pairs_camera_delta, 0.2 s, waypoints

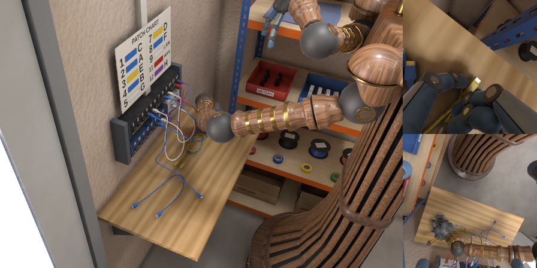R 348 -379 1455, 8 86 49, -71 40 -58, 195, tips 0 -118 175, 118 0 175, 0 125 171, -125 0 171. L 77 -57 1924, 23 32 92, 48 -86 18, 0, tips 0 -21 146, 18 0 179, 0 24 105, -17 0 179. Base. Camera 1254, 5 -75 -66

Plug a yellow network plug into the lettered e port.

R: position x=+0 y=+0 z=+0 thumb thumb_x=+0 thumb_y=-1 thumb_z=+0 index index_x=+0 index_y=+0 index_z=+0 middle middle_x=+0 middle_y=+0 middle_z=+0 ring ring_x=+0 ring_y=+0 ring_z=+0 | L: position x=-1 y=+2 z=-1 rotation rx=+3.6 ry=+4.2 rz=-1.5 thumb thumb_x=+0 thumb_y=-5 thumb_z=-6 index index_x=+0 index_y=+0 index_z=+0 middle middle_x=+0 middle_y=+1 middle_z=+7 ring ring_x=-1 ring_y=-1 ring_z=+0 | base forward=+0 left=+0 turn_left=+0.0
